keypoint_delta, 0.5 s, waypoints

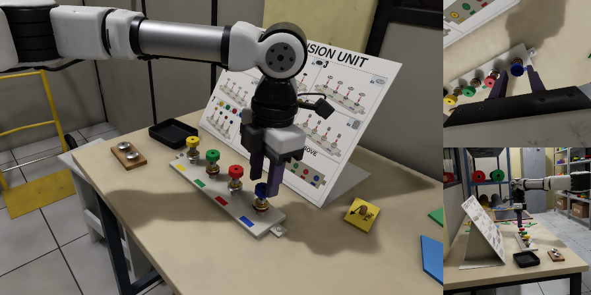R 83 330 413, -1 100 -1, 45 0 -89, 40. Camera 417, 1 54 84, 100 -3 0

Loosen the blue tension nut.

R500513500508500482491500517
